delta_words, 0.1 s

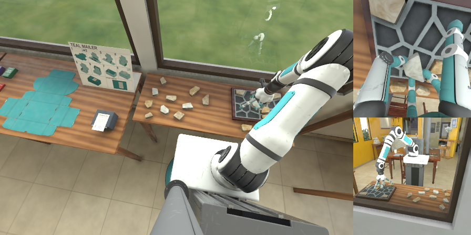R 529 813 448, 0 100 0, 61 0 -79, 46, tips 0 -30 146, 103 -33 138, 20 25 147, -19 25 147, -109 -35 131. Base. Camera 895, 0 92 39, 100 0 0

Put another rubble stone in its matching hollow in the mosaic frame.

R right 60 near 18 cw 14 close 15t500517492i501500499m488487493r511487493l497499498 B500500500
